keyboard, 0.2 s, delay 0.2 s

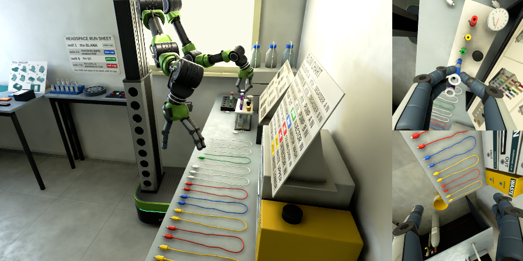R -62 435 719, 13 95 -29, 86 -26 -45, 126, tips 0 -75 146, 12 74 147, -12 74 147. L 271 528 1485, -11 99 -2, 99 10 -2, 3, tips 0 10 145, 12 -10 146, -12 -10 147. Base. Camera 757, -2 47 88, 100 3 0

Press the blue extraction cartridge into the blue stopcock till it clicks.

L> a1 f6 x3 thumb 0 -3 -2 index 0 2 -2 middle 0 3 -2
